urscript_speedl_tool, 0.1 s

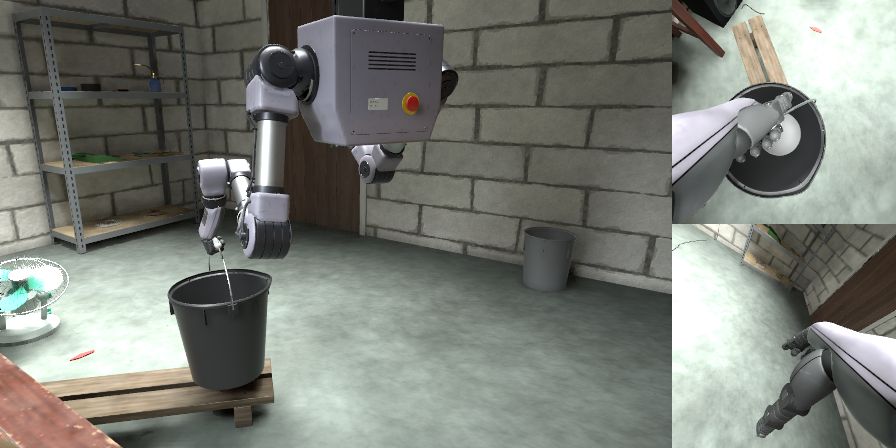R 23 172 1726, 0 100 0, -49 0 87, 96, tips 15 -12 123, 26 105 124, 5 106 125, -16 106 122, -40 102 103. L -304 396 1245, 52 76 40, 74 -63 23, 0, tips 63 -97 79, 22 -58 88, 5 -58 92, -12 -55 87, -30 -53 79. Base. Camera 916, 0 26 96, 100 1 0

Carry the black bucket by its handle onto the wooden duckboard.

speedl(in_tool([0.000, 0.000, 0.000, 0.00, 0.00, 0.00]), a=5) # right
rq_move(0) # right
set_thumb([0.000, 0.000, 0.000]) # right
set_index([0.000, 0.000, 0.000]) # right
set_middle([0.000, 0.000, 0.000]) # right
set_ring([0.000, 0.000, 0.000]) # right
set_little([0.000, 0.000, 0.000]) # right
speedl(in_tool([0.021, -0.057, -0.046, -0.05, -0.07, 0.13]), a=5) # left
rq_move(255) # left
set_thumb([0.000, 0.000, 0.000]) # left
set_index([0.000, 0.000, 0.000]) # left
set_middle([0.000, 0.000, 0.000]) # left
set_ring([0.000, 0.000, 0.000]) # left
set_little([0.000, 0.000, 0.000]) # left
set_base([0.000, 0.000, 0.00])
